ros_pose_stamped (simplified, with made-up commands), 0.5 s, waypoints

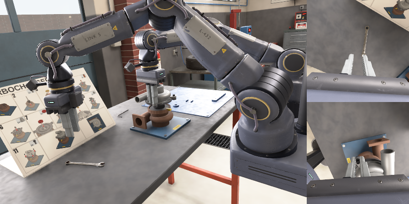R 454 165 137, 0 0 -100, 99 -13 0, 9. L 509 481 138, 0 -1 -100, 43 -90 1, 22. Base. Camera -55 775 394, 61 -73 -32, -78 -61 -10
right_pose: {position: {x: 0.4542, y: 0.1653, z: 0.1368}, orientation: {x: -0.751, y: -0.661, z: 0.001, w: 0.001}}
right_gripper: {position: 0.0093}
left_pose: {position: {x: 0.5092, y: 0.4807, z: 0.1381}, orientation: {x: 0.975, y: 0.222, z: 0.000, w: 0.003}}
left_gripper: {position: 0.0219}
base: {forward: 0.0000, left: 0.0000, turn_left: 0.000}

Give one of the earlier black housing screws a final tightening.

right_pose: {position: {x: 0.4582, y: 0.1628, z: 0.1371}, orientation: {x: -0.958, y: -0.287, z: 0.001, w: 0.002}}
right_gripper: {position: 0.0000}
left_pose: {position: {x: 0.5090, y: 0.4805, z: 0.1382}, orientation: {x: 0.975, y: 0.222, z: 0.000, w: 0.003}}
base: {forward: 0.0000, left: -0.0001, turn_left: 0.000}
